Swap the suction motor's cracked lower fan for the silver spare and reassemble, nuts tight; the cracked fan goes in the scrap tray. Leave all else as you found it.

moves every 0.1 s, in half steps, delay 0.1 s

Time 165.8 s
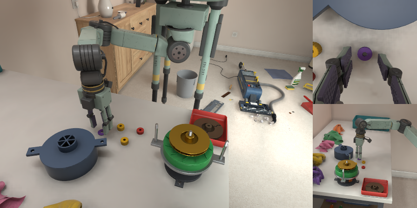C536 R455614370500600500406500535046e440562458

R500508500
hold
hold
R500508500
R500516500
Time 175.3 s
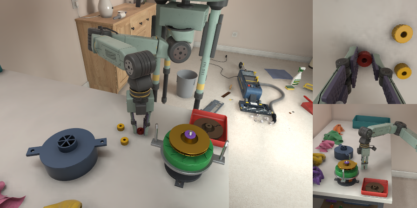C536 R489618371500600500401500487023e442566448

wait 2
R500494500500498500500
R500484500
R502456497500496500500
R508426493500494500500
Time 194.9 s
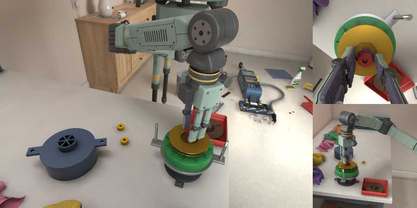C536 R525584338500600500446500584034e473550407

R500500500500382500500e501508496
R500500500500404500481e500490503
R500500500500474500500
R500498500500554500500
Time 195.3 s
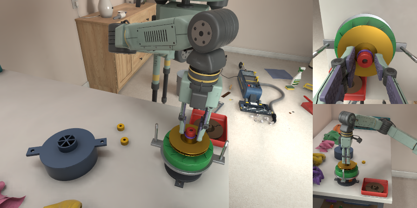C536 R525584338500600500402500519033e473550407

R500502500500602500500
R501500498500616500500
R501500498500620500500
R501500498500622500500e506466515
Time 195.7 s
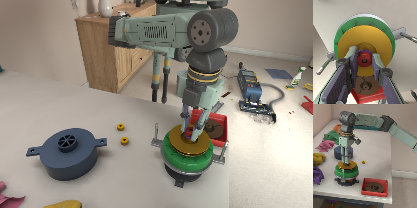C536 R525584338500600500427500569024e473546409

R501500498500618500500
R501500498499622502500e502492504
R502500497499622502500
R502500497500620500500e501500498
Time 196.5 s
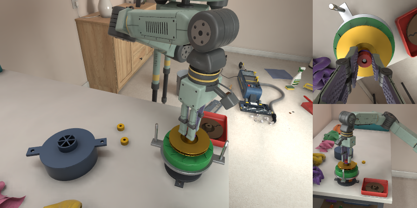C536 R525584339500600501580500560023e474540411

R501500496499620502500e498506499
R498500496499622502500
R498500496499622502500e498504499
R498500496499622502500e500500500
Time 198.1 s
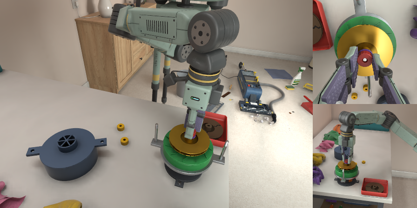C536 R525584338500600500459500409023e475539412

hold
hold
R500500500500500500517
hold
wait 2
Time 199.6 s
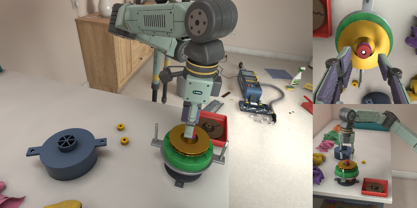C536 R521579338500600500486500401049e475539412

R374494505500424500500
R356510505500424500500
R355518506500424500500
R356524505500424503500
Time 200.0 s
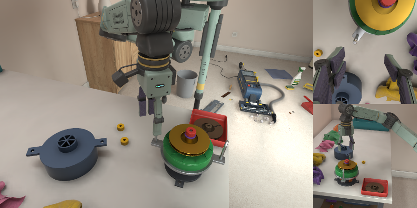C536 R495579339501600500540499408068e465543419

R361528505500426503500
R361534505500426500500
R364538505500426500500
R372542504499424502500
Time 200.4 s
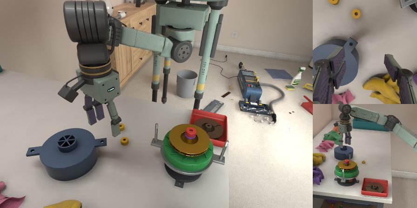C536 R465585340501600500581499441068e457550425

R390542503499424502500e488514513
R412538501499424502500e492508507
R434532501499426502500
R460528500499438502500
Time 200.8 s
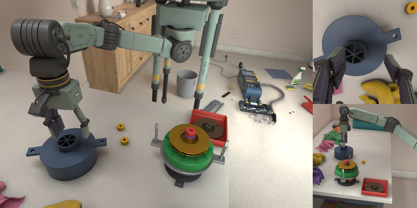C536 R444593341501600500600499492068e454555427

R478522499500450503500
R493512500499472502500
R500504500499488502500
hold
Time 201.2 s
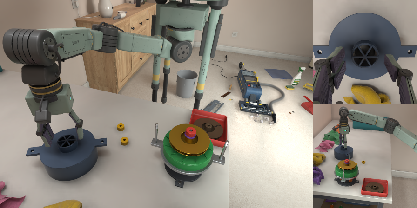C536 R439597341500600500598500521068e453557427

hold
R500522500
R500542500
R500536500
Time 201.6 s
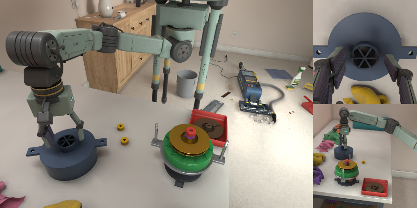C536 R440600341500600500598500522068e452558428

hold
hold
R500500500500500500476
hold
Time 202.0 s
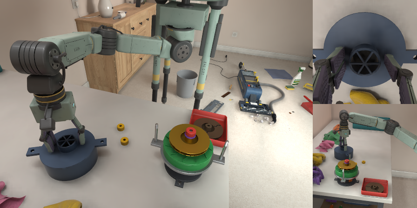C536 R440603341500600500598500522068e451560429

hold
hold
hold
hold
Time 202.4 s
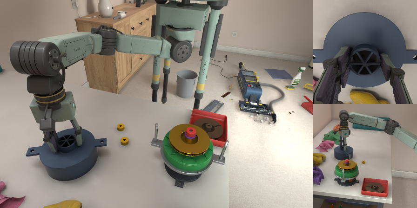C536 R440603341500600500598500522051e451560429

hold
hold
R501500498500500500490
hold
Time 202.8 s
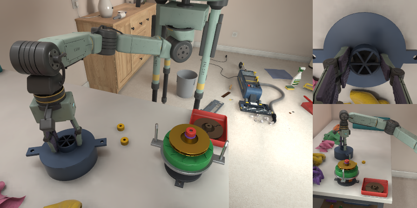C536 R440603341500600500598500522051e451560429

hold
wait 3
R500496500
R500486500500502500500
R510456500500506500500
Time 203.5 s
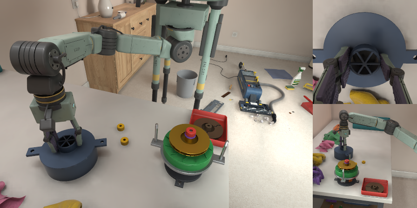C536 R440603341500600500598500522050e451560429

R523428500500510500500
R551404498500514500500
R580396497500518500500
R600404497500518500500
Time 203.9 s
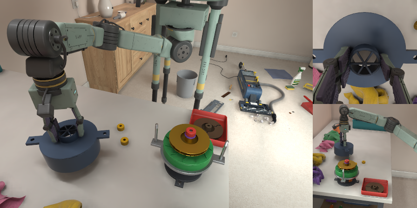C536 R445590341500600500599500515050e454553427

R610414497500518500500
R618424496500520500500
R625432494500520500500
R626442495501520498500
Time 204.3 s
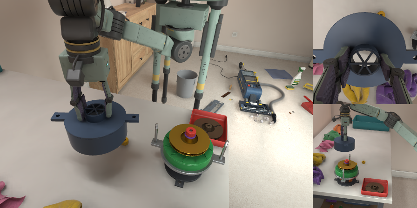C536 R467571340499600499600501501050e461543424

R631446496501520498500
R631454496500518500500
R636462495500518500500
R639478495500520500500
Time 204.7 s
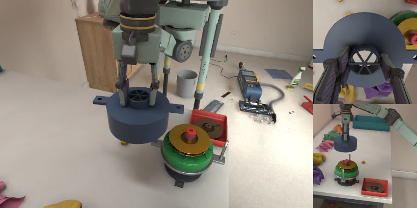C536 R494560339499600500599501487050e471535418

R629494495500520500500
R604520495498516499500
R567544498500512497500
R531566498
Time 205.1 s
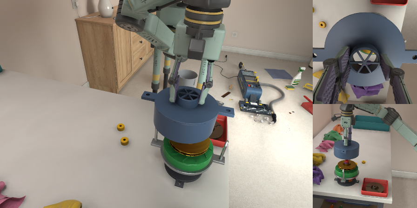C536 R521558338499600500596501474050e481532412

R508572499
R498566499
R499550502
R499534502
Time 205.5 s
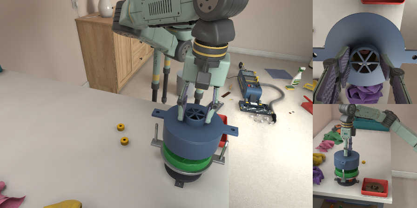C536 R525572338500600500596500471050e478537410

R497520500
R498508499
R500502500
hold
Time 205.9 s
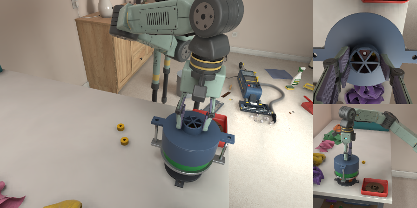C536 R525578338500600500596500471050e476539410

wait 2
R500494500
R500490503500498500500
R500496503
R500504500
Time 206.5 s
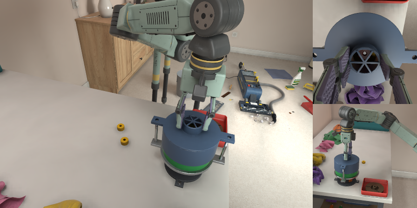C536 R525577338500600500596500471050e476539411

R500512500
R500512500
R500510500
R500510500
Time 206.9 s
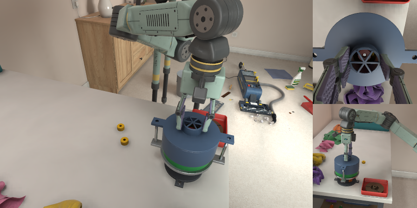C536 R525579338500600500596500472050e475540411

R500510500
R500510500
R500510500
R500512500
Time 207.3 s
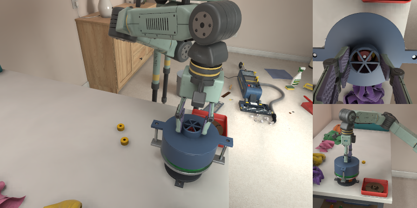C536 R525581338500600500596500472050e475541410

R500512500
R499510502
R499508502
hold
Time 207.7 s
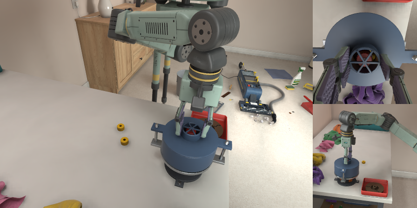C536 R525584338500600500596500472050e474542410

R500502500500500500518
hold
hold
hold
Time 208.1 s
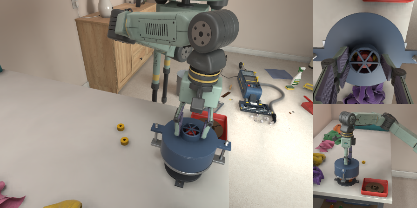C536 R525585338500600500596500472058e474542410

hold
hold
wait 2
R500482500500474500500
R497462500500446500473
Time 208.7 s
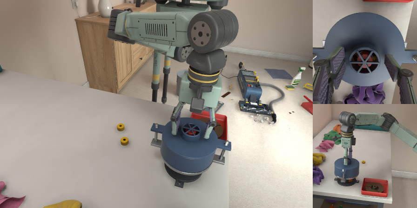C536 R525585338500600500596500472069e474542410

R483454512500420500500
R461460528500404500500e475512516
R428480549500396500500
R403500565500394500500
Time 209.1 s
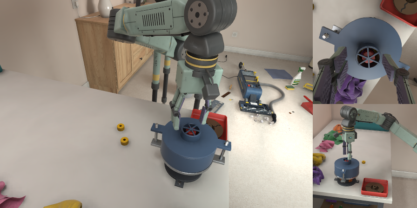C536 R521577341500600500597500523057e472543412

R393520572500396500500e418522586
R392534574502394501500e424512601
R396548572502394501500e433516602
R400558570502394501500e443520602
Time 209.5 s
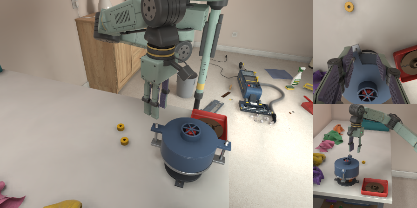C536 R500580355500600499554501584042e455548429

R405570566502394501500e453518602
R411578561502392501500e459530594
R428580549502394501500e469532577
R447582538503394500500e475548554
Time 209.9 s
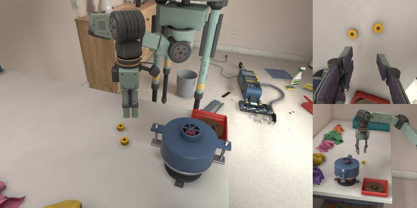C536 R480594369500600499481501598042e444553450

R466572525502394501500e480558530
R480560513500396500500e485554516
R491544506500410500500
R496526502500432500500
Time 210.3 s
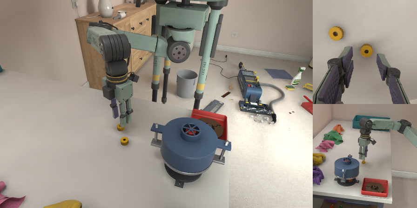C536 R472609375500600500418500557042e440564458

R499512502502460501500
R500504500
R501500498500498500500
hold
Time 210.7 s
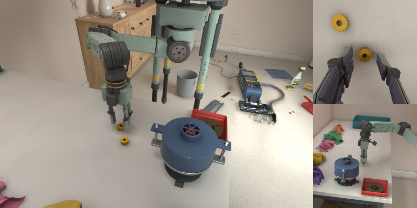C536 R471613375500600500404500528042e439567458

hold
R500518500
R500532500
R500528500
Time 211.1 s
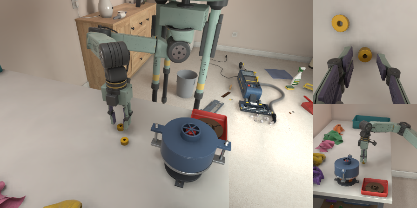C536 R471614375500600500404500528042e439568458

hold
R500500500
R500500500499500502479
hold
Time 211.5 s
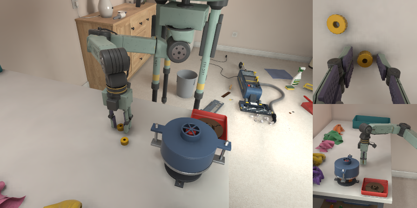C536 R471617375500600500404500528042e439570458

R500500500500500500500
hold
hold
R500500500500500500494
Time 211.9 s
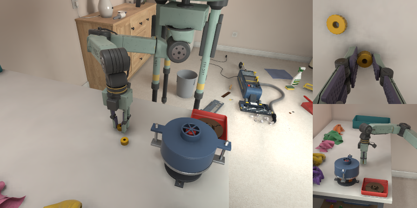C536 R471617375500600500404500528024e439570459

hold
hold
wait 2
R500494500500494500500
R501484498500488500500
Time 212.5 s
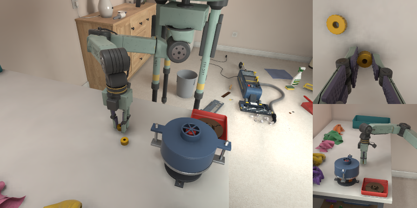C536 R471617375500600500404500528023e439570459

R507454498500484500500
R516424492500482500500e513434490
R540398477500480500500e524410468
R564390461500480500500e533422440
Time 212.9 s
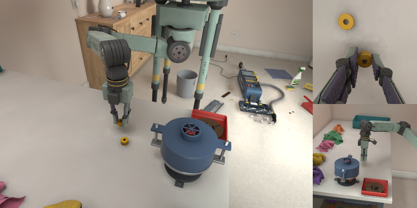C536 R472609374500600500402500518023e440564457

R586402449500480500500
R600414440500480500500
R611430436500478500500
R618444433500478500500
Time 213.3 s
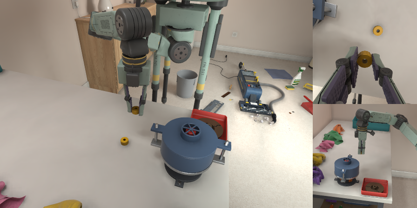C536 R489588365500600500400500503023e448550442

R620454430500480500500
R624462428500480500500
R625474427498480499500
R625486427497480500500
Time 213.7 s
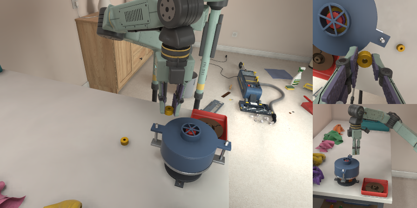C536 R514577351500600501401500488023e464543420

R615498431497480500500
R603506440498478499500
R582518451498478499500
R559526464498480499500
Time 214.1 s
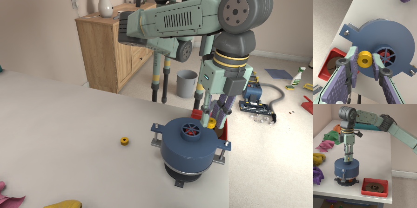C536 R539575336500600501404500473023e485542403

R532528477498484499500
R517524488498488499500
R504514495498492499500
hold
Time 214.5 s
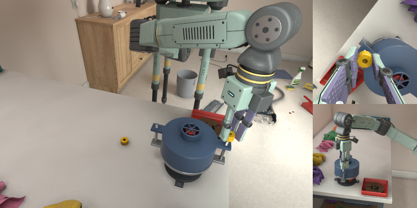C536 R547580331500600500408500461023e492546397

R499500502500500500500
R500500500
hold
R500502500
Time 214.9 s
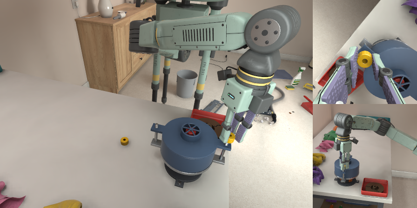C536 R547581331500600500408500460023e491546397

R500506503
R499508502
R500510500
R500512500
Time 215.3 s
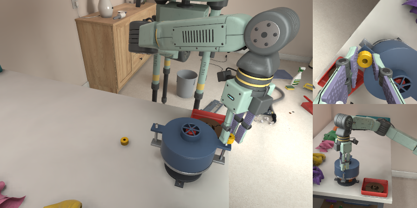C536 R547582331500600500408500460023e491546397

R500512500
R500510500
R500506500
R500504500
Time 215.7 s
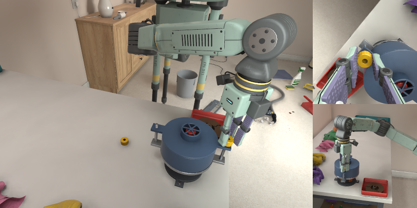C536 R547584331500600500408500460023e490547397

hold
hold
R500504500500542500500
R500504500500584500500
R500504500500608500500
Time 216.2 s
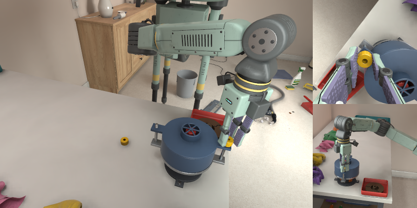C536 R547584331500600500405500470023e490547397

R500504500500618500500
R500504500500624500500
R500504500500622500500
R500504500500626500500
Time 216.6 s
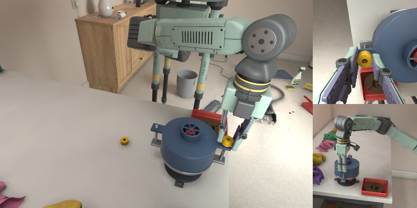C536 R547584331500600500413500549023e491543399

R500504500500622500500e500492503
R501504498500622500500
R501504498500624500500e500492503
R501504498500624500500e498506499
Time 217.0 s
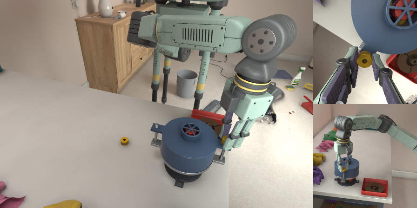C536 R547585331500600500482500598023e491541400

R501504498500626500500
R501504498500622500500e500502500
R501504498500622500500e498502499
R501504498500622500500
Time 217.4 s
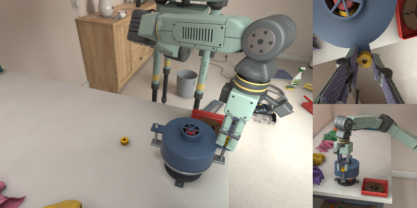C536 R547585331500600500565500576023e491540400

R501504498500622500500e500506497
R501504498500626500500
R501504498500624500500e498508496
R501504498499624502500e498506496
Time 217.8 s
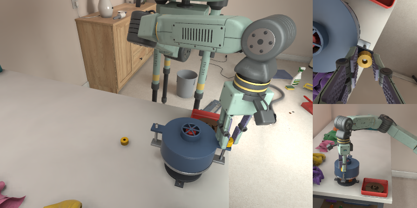C536 R547585331500600500600500498023e491540400

R500504497500624500500
R500504497500622500500e501504498
R500504497500622500500
R500504500500622500500e500502500
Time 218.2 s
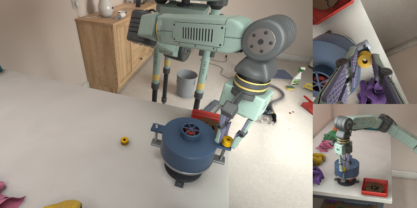C536 R547585331500600500562500421023e491541400

R500504500500620500500e497506498
R498504499500614500500
R500504500500602500500
R500504500500566500500
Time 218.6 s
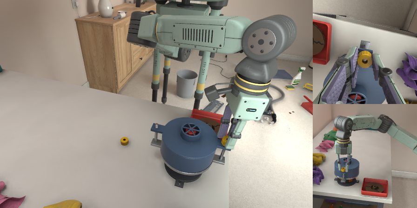C536 R547585331500600500481500402023e491541400

hold
hold
hold
R500500500
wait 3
